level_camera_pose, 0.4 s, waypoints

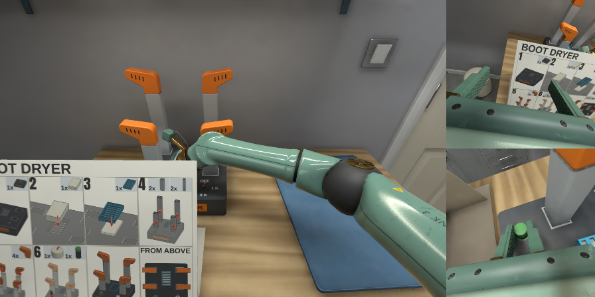R -190 401 420, -79 61 9, 12 0 99, 22. L -461 207 163, 8 53 84, 100 0 -9, 106. Base. Head -10 34. Camera 494, 0 57 83, 100 0 0
R452600355421561509512500599022 L385552291508553584600500491106 B500500500 E500500

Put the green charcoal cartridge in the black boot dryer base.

R452600355421561510512500599042 L385551291508553584600500491106
